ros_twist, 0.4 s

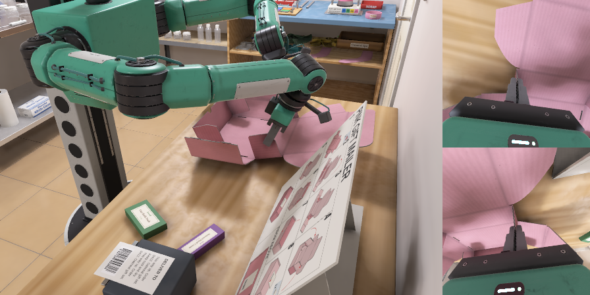R 637 -106 77, -37 -2 -93, 3 -100 1, 3. L 632 126 78, 36 2 -93, 3 -100 -1, 3. Base. Camera 858 -883 567, -36 76 -54, 91 41 -3

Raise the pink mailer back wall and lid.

right_twist: {linear: {x: 0.000, y: -0.002, z: -0.001}, angular: {x: 0.02, y: -0.01, z: 0.00}}
right_gripper: {position: 0.000}
left_twist: {linear: {x: -0.001, y: -0.001, z: -0.001}, angular: {x: 0.00, y: 0.00, z: 0.01}}
left_gripper: {position: 0.031}
cmd_vel: {linear: {x: 0.000, y: 0.000}, angular: {z: 0.000}}
